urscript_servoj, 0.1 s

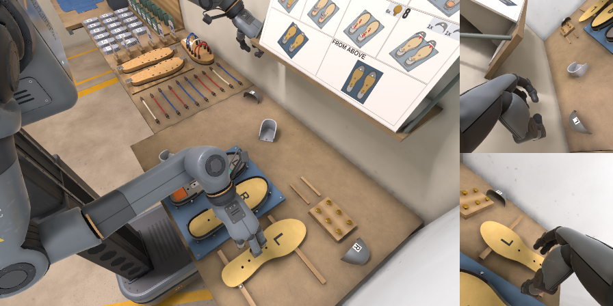R joints -30 20 -12 117 -24 -89 100, 308 -400 930, 1 1 -100, 6 -100 0, 70, tips 17 4 124, 27 90 125, 6 90 125, -13 40 66. L joints 65 50 -79 90 78 -32 -18, 653 78 1057, 21 5 -98, -37 93 -3, 12, tips 17 -26 107, 26 -66 109, 6 -44 75, -13 -40 66. Torso joints 861. Base. Camera 199 -577 1529, 27 54 -79, 86 -51 -6
servoj([-0.5281, 0.3421, -0.2166, 2.0422, -0.4148, -1.5501, 1.7489]) # right
rq_move(70) # right
set_thumb([0.017, 0.004, 0.124]) # right
set_index([0.027, 0.090, 0.125]) # right
set_middle([0.006, 0.090, 0.125]) # right
set_ring([-0.013, 0.040, 0.066]) # right
servoj([1.1263, 0.8799, -1.3806, 1.5742, 1.3593, -0.5603, -0.3063]) # left
rq_move(223) # left
set_thumb([0.017, -0.026, 0.107]) # left
set_index([0.026, -0.066, 0.109]) # left
set_middle([0.006, -0.044, 0.075]) # left
set_ring([-0.013, -0.040, 0.066]) # left
set_torso([0.861])
set_base([0.000, 0.000, 0.0000])

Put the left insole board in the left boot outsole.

servoj([-0.5200, 0.3754, -0.1590, 1.9729, -0.3645, -1.4828, 1.7441]) # right
set_ring([-0.013, 0.041, 0.066]) # right
servoj([1.1271, 0.8810, -1.3802, 1.5752, 1.3606, -0.5615, -0.3065]) # left
rq_move(222) # left
set_thumb([0.017, -0.027, 0.107]) # left
set_index([0.026, -0.067, 0.109]) # left
set_base([0.000, 0.000, -0.0001])
